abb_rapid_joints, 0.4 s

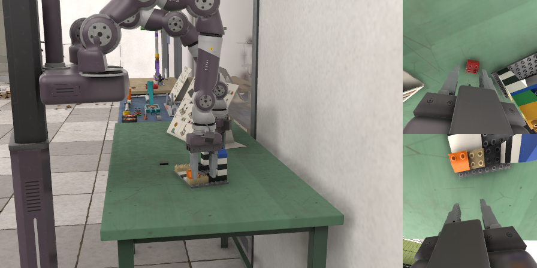R joints 11 46 39 101 1 -6 -104, 336 -244 64, -1 0 -100, 100 2 -1, 48. L joints -17 68 21 66 1 26 -25, 498 50 52, 0 -1 -100, -66 -75 0, 49. Torso joints 790. Base. Camera -102 -1500 480, 32 92 -22, 95 -33 0
T_ROB_R: MoveAbsJ [11.2,46.5,38.8,100.8,1.1,-5.6,-103.7], vmax, fine, tool0;
T_ROB_R: g_MoveTo 47.5;
T_ROB_L: MoveAbsJ [-17.4,67.6,20.5,66.0,0.9,25.5,-24.6], vmax, fine, tool0;
T_ROB_L: g_MoveTo 48.5;
Set_torso [790.4];
Set_base [0.0,0.0,0.0];

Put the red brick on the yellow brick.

T_ROB_R: MoveAbsJ [11.2,46.5,38.8,100.8,1.2,-5.6,-103.7], vmax, fine, tool0;
T_ROB_L: MoveAbsJ [-18.2,71.6,20.4,63.2,0.9,24.4,-23.3], vmax, fine, tool0;
Set_base [-0.1,-0.1,0.0];
